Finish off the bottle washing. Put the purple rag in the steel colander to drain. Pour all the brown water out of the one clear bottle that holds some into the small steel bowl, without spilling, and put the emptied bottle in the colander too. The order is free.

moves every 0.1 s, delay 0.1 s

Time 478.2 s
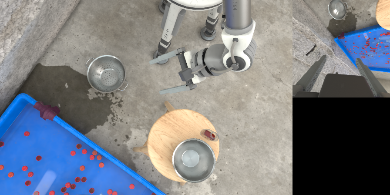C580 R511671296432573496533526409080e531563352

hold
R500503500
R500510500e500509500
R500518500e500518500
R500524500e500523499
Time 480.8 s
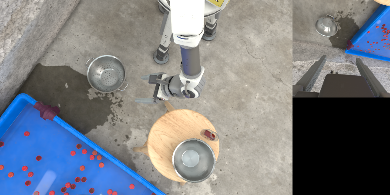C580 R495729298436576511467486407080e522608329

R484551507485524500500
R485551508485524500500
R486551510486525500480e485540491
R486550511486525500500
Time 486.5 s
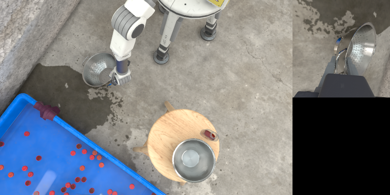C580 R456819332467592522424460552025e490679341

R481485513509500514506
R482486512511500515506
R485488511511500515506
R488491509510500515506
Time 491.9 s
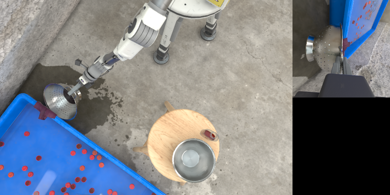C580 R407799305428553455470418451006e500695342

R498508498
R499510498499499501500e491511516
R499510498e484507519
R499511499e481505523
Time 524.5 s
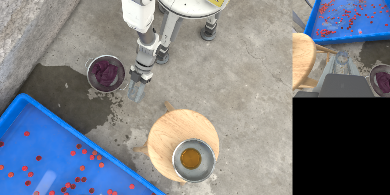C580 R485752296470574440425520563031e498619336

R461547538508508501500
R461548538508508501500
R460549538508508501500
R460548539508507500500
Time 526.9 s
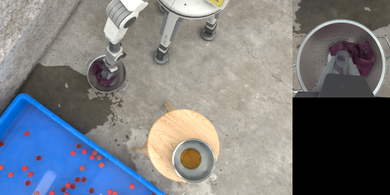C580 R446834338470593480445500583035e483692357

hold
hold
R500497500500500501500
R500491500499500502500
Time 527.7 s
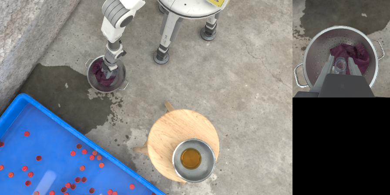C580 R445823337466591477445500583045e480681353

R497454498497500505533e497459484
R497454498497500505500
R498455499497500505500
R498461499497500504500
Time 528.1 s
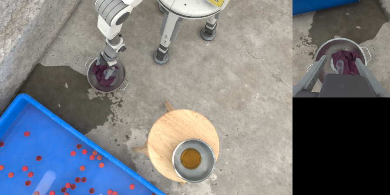C580 R444804337459587473445500583078e479664348

R498469499497500503500
R498479499498500503500
R499487499
R500494499
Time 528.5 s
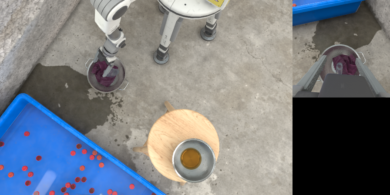C580 R444794336456585471445500583078e478655347

hold
hold
hold
hold
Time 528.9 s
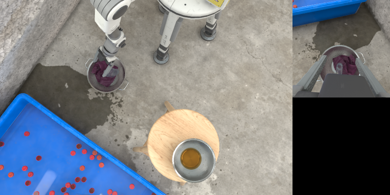C580 R444794336456585471445500583078e478655346

hold
hold
hold
hold
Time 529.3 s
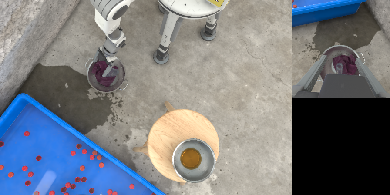C580 R444794336456585471445500583078e478655346

hold
hold
hold
hold
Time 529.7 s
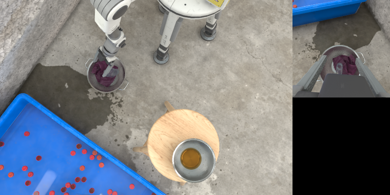C580 R444794336456585471445500583078e478655346

hold
hold
hold
hold
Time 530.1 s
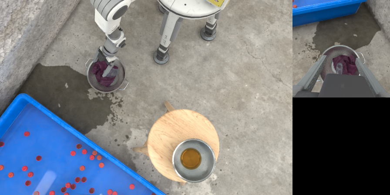C580 R444794336456585471445500583078e478655346

done
